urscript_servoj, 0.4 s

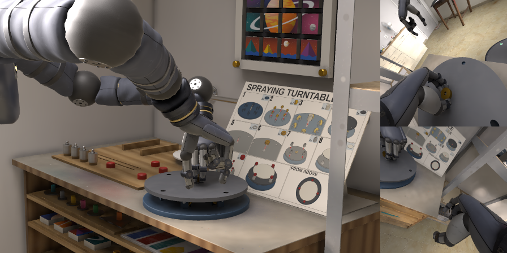R joints 98 70 -117 132 -138 56 -110, 452 -239 152, 0 0 -100, 99 17 0, 36, tips 15 12 124, 15 81 125, 6 44 74, -10 40 66, -21 39 59. L joints 54 24 -56 71 88 -79 -70, 551 76 68, 1 0 -100, 23 97 0, 21, tips 14 -27 124, 24 -65 126, 6 -62 125, -10 -41 57, -21 -40 52. Torso joints 709. Base. Camera 47 -1277 461, 33 93 -18, 94 -34 1
servoj([1.7107, 1.2141, -2.0463, 2.3077, -2.4026, 0.9720, -1.9170]) # right
rq_move(160) # right
set_thumb([0.015, 0.012, 0.124]) # right
set_index([0.015, 0.081, 0.125]) # right
set_middle([0.006, 0.044, 0.074]) # right
set_ring([-0.010, 0.040, 0.066]) # right
set_little([-0.021, 0.039, 0.059]) # right
servoj([0.9405, 0.4131, -0.9754, 1.2316, 1.5321, -1.3853, -1.2219]) # left
rq_move(199) # left
set_thumb([0.014, -0.027, 0.124]) # left
set_index([0.024, -0.065, 0.126]) # left
set_middle([0.006, -0.062, 0.125]) # left
set_ring([-0.010, -0.041, 0.057]) # left
set_little([-0.021, -0.040, 0.052]) # left
set_torso([0.709])
set_base([0.000, 0.000, 0.0000])

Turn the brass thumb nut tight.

servoj([1.7114, 1.2128, -2.0454, 2.3122, -2.4041, 0.9769, -1.9132]) # right
rq_move(159) # right
set_thumb([0.014, 0.012, 0.124]) # right
set_index([0.015, 0.082, 0.125]) # right
set_little([-0.021, 0.039, 0.060]) # right
servoj([1.0491, 0.2733, -1.0356, 0.9654, 1.5956, -1.6524, -1.6962]) # left
rq_move(238) # left
set_thumb([0.017, -0.035, 0.122]) # left
set_index([0.023, -0.057, 0.124]) # left
set_middle([0.006, -0.057, 0.123]) # left
set_little([-0.022, -0.041, 0.051]) # left
set_base([0.000, 0.000, 0.0003])
